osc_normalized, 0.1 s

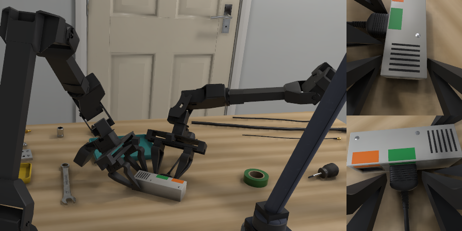R 284 96 18, -46 42 -78, 67 74 0, 43. L 285 161 16, -42 -49 -77, -77 64 1, 55. Camera -527 455 535, 85 -38 -37, -38 -92 8

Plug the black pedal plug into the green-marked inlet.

[0.000, 0.000, 0.000, 0.000, 0.000, 0.000, -0.46, 0.000, 0.000, 0.000, 0.000, 0.000, 0.000, -0.84]
